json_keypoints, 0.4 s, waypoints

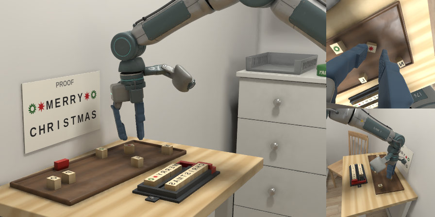R 693 10 58, -8 -7 -99, -75 -65 10, 31. Camera 57 1133 394, 44 -88 -20, -89 -45 1
{"arm": {"points": [702.7, 17.4, 177.1, 712.3, 26.1, 55.1, 674.2, -7.1, 60.3]}}

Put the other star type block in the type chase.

{"arm": {"points": [715.2, 15.1, 172.2, 724.9, 24.2, 50.3, 688.1, -10.4, 55.4]}}
